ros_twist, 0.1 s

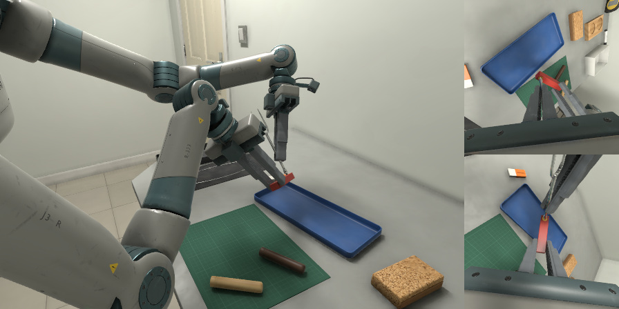R 599 32 130, 61 -10 -78, 62 -56 56, 21. L 651 104 151, -30 -51 -81, -9 -83 55, 5. Camera 320 -512 476, 29 86 -41, 94 -34 -6

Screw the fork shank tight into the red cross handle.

right_twist: {linear: {x: 0.000, y: 0.000, z: 0.000}, angular: {x: 0.00, y: 0.00, z: 0.00}}
right_gripper: {position: 0.000}
left_twist: {linear: {x: -0.008, y: -0.010, z: 0.005}, angular: {x: 0.48, y: -1.27, z: -1.67}}
left_gripper: {position: 0.000}
